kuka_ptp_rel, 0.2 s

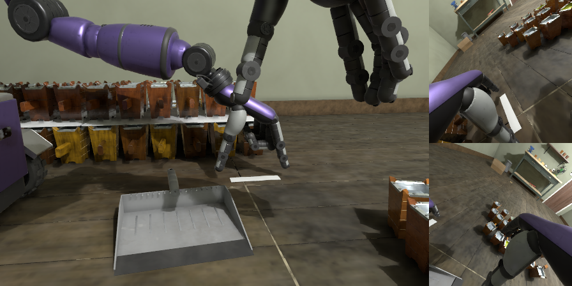R joints 58 15 -50 88 9 -76 49, 901 -104 294, 0 0 -100, 100 0 0, 168, tips 26 -18 216, 37 182 218, 7 183 219, -22 184 213, -49 181 180. L joints 41 5 -17 62 0 -44 17, 913 270 49, 1 0 -100, -100 1 -1, 120, tips 26 19 216, 26 -180 218, 11 -76 130, -18 -70 116, -37 -68 105. Torso joints 92. Camera 713 -553 333, 10 96 -25, 99 -10 -1

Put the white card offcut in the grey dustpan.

L: PTP_REL {A1 0.23, A2 -0.77, A3 0.43, A4 -1.33, A5 -1.56, A6 0.61, A7 1.28}
L: GRIP(120.5)
